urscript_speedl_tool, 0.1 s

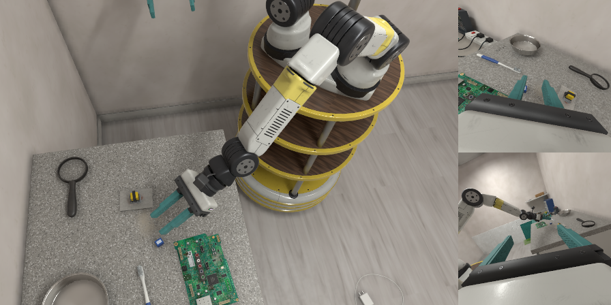R -127 712 918, 19 7 -98, -98 13 -18, 110. L -118 872 307, -73 52 -45, -53 -1 85, 39. Camera 953, 5 86 51, 100 -6 0

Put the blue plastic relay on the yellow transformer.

speedl(in_tool([0.000, 0.000, 0.000, 0.00, 0.00, 0.00]), a=5) # right
rq_move(0) # right
speedl(in_tool([-0.067, -0.061, 0.071, 0.25, -0.01, -0.18]), a=5) # left
rq_move(165) # left
